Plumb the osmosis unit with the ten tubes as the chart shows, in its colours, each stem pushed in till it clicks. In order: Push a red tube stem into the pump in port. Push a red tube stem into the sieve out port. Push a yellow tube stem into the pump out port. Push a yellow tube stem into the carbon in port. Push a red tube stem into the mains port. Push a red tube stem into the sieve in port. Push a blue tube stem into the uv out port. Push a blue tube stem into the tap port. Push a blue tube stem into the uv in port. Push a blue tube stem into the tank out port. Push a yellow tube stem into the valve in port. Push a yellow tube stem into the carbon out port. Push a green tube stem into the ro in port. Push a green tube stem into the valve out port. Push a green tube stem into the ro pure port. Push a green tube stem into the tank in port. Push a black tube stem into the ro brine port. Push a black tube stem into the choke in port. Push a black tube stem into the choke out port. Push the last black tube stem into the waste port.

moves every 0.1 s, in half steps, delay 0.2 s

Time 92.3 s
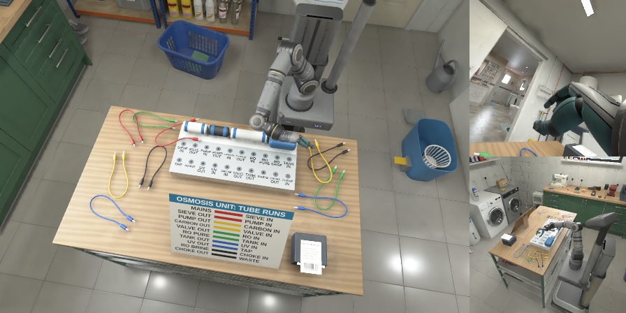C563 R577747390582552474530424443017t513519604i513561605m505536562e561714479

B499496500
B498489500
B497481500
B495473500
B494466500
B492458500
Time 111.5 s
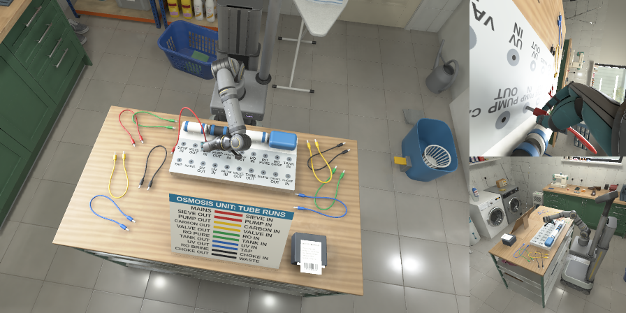C563 R475776410475571566406500465003t513528604i514550605m505538553e494722464

R495504503
R499504498
R502502492
R506502487
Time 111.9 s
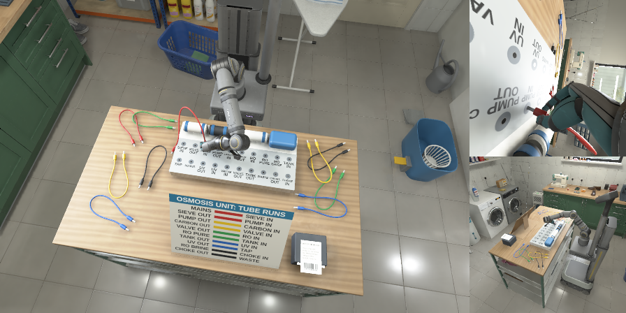C563 R475777410475571566406500465003t513528604i514550605m505538553e494722464

R506500485
R506502493
R501502504
R497502512
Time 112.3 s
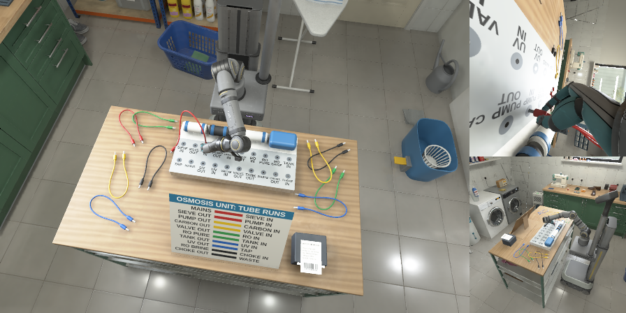C563 R476777408475571566406500465003t513528604i514550605m505538553e495723462

R493500510
R495500503
R499500496t503511496i501490497
hold
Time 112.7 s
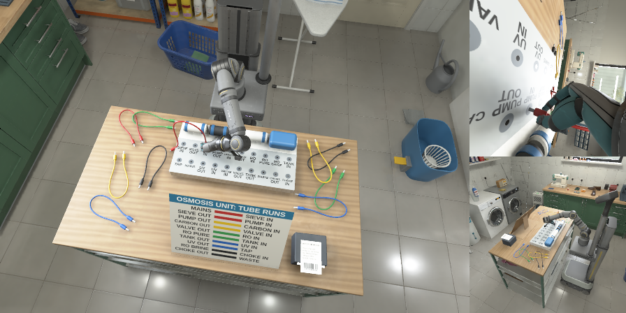C563 R475778410475571566406500465003t513528604i514550605m505538553e494722464

hold
hold
R501506498t503511497i502488496
R502512499t502512496i502487495
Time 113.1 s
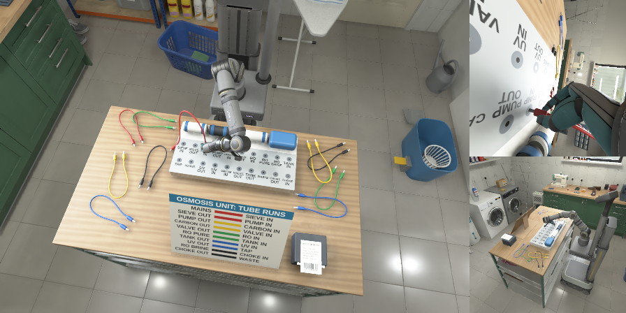C563 R475778409475571566406500465002t513529604i513551605m505538553e494723463

R502516499t503514495i503485494
R501518502t503517494i503482493
R499518502t504520492i504480491
R499520502t504523491i504477490
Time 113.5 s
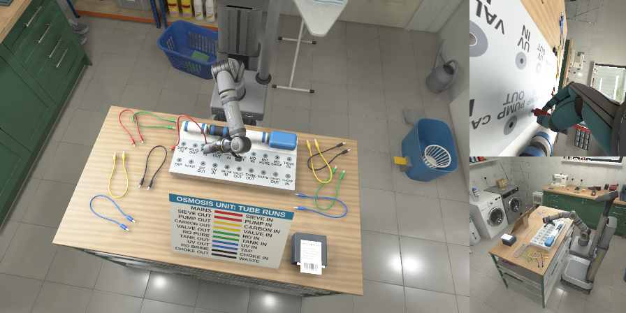C563 R476779409475571566406500465002t513529604i513550605m505538553e495723462

R500522500t505525489i505475488
R499524502t506527487i506472486
R499526502i506472485
R501524502t507526487
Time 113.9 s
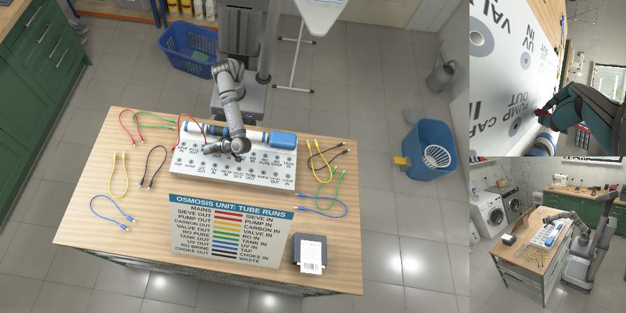C563 R476781409475571566406499465001t511531604i513551605m505538553e495724462

R499524502t506526487
R499520502
R498510501
R498504501
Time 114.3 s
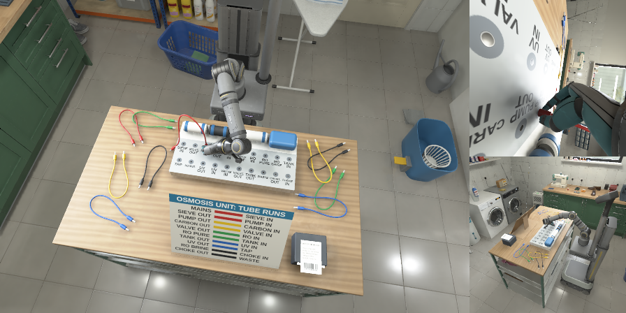C563 R476783409475571566406499465000t508532603i513551605m505538553e495724461

hold
R498504501
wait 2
Rt503514495i503485494
Rt499500500i500499500
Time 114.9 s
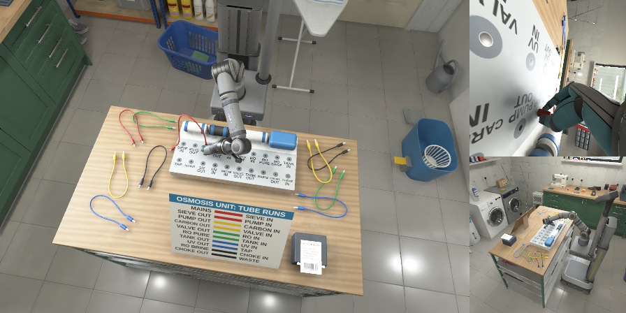C563 R476782409475571566406499465001t509531603i513551605m505538553e495724462

Rt500499500i500501500
Rt501499500i500501500
Rt501498500i500501500
Rt501498500i500502500
Rt502490500i500509499m500499504
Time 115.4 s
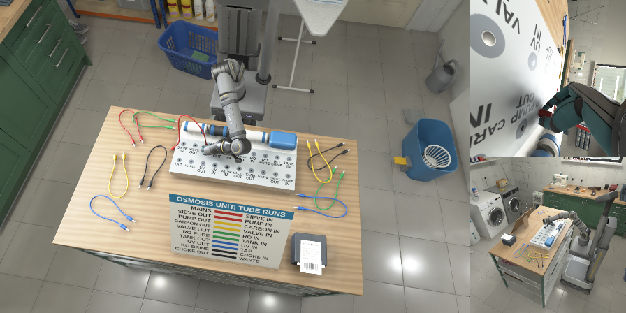C563 R476783409475571566406500465005t509528604i513554606m505538553e495724462

Ri500510499m500499503
Rt503493501i500509500m500498506
Ri500501501m500499506
Ri500497500m500500505
Rt501499500i500496500m500501503
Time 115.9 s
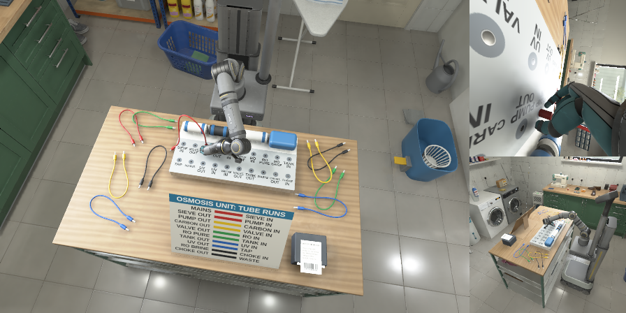C563 R476783409475571566406500465018t512520604i513564605m505536558e494724462

R497490497493500496500
R496474491481500493500m500500501
R495466488476500491500
R498476491
